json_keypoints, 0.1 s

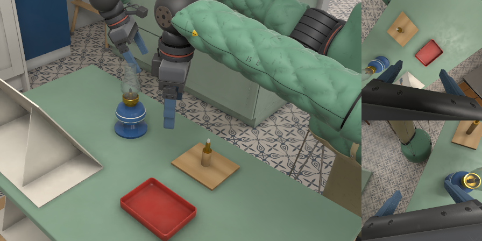R 579 -473 153, -35 32 -88, 67 74 0, 110. L 733 -89 263, 0 0 -100, 70 72 0, 95. Camera 1161 485 761, -50 -63 -59, -81 58 6
{"right": {"points": [621.2, -511.7, 258.6, 535.5, -521.8, 152.9, 622.3, -425.0, 153.2]}, "left": {"points": [732.4, -89.5, 383.4, 772.5, -47.6, 263.7, 692.5, -130.2, 263.2]}}

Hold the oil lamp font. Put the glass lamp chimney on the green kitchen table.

{"right": {"points": [625.5, -524.9, 245.7, 532.4, -517.1, 146.2, 629.6, -430.8, 146.9]}, "left": {"points": [726.0, -121.6, 382.9, 769.4, -87.2, 263.1, 682.7, -154.8, 262.7]}}
